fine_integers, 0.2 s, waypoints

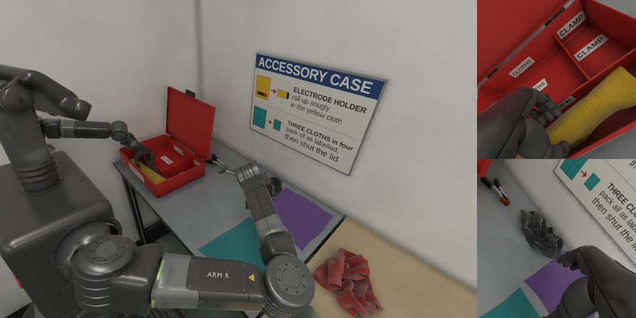R 535 -167 971, 9 3 -100, 93 34 10, 96, tips 15 -12 123, 21 104 125, 4 107 125, -12 107 122, -27 101 104. L 409 427 865, -17 1 -99, -98 4 17, 39, tips 13 -22 123, 21 -75 125, 5 -77 125, -13 -76 122, -28 -78 110. Base. Camera -5 -537 1559, 64 54 -55, 67 -74 5
53502,-16664,97139,17609,25266,1168,9600,1495,-1243,12293,2116,10444,12466,409,10661,12543,-1241,10714,12163,-2719,10136,10380,40930,42693,86509,20912,-21782,-1856,3943,1276,-2188,12319,2101,-7548,12538,463,-7713,12475,-1285,-7591,12177,-2772,-7788,10952,0,0,0

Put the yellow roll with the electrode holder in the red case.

53530,-16648,97119,17608,25265,1160,9600,1520,-1245,12312,2118,10605,12404,402,10659,12546,-1231,10743,12174,-2789,10459,10164,40961,42620,86232,20776,-21788,-1923,4764,1295,-1807,12367,2149,-7547,12495,417,-8655,12611,-1281,-7554,12174,-2763,-7747,10948,-17,0,3
